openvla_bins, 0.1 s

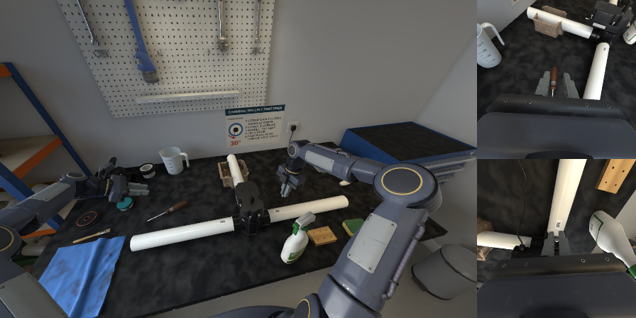R 205 151 738, -10 84 54, 50 51 -70, 8. L -402 132 713, 69 19 70, 54 51 -67, 26. Base. Camera 744, 0 -80 -61

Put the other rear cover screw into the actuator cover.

113 116 132 127 114 118 12 128 128 128 128 128 128 61 128 128 128
